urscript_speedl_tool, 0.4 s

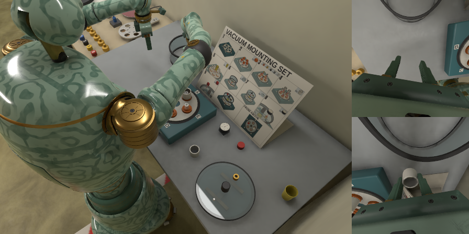R 63 771 848, 15 98 -15, 75 -1 66, 37. L -165 677 913, 1 100 1, 20 1 -98, 50. Base. Camera 842, -5 81 58, 100 6 0

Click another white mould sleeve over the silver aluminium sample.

speedl(in_tool([-0.037, -0.192, -0.089, 0.00, 0.00, -0.01]), a=5) # right
rq_move(193) # right
speedl(in_tool([0.000, 0.000, 0.000, 0.00, 0.00, 0.00]), a=5) # left
rq_move(140) # left
set_base([0.000, 0.000, 0.000])
